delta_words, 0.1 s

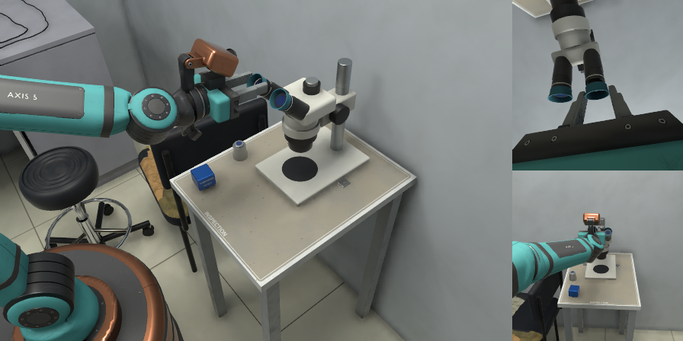R -31 481 724, 79 13 59, -60 0 80, 41. Camera 777, -4 71 70, 100 5 0

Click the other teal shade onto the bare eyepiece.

R right 3 down 3 away 2 close 12
